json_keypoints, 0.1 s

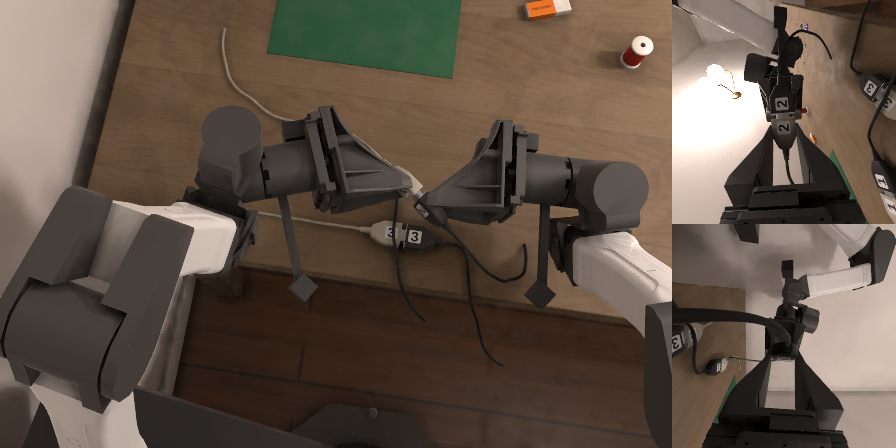R 446 69 136, -20 98 9, 1 -9 100, 30. L 452 111 140, 49 -87 -11, -3 11 -99, 30. Camera 214 112 856, 24 7 -97, 29 -96 0
{"right": {"points": [469.9, -48.1, 125.1, 445.9, 71.3, 111.0, 446.2, 66.8, 160.7]}, "left": {"points": [393.4, 215.1, 153.3, 451.0, 113.9, 115.2, 452.7, 108.5, 164.9]}}

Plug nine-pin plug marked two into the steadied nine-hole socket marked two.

{"right": {"points": [469.9, -48.1, 125.2, 445.9, 72.1, 102.3, 446.4, 65.9, 169.9]}, "left": {"points": [393.4, 215.1, 153.3, 451.2, 113.4, 120.2, 452.6, 109.1, 159.9]}}
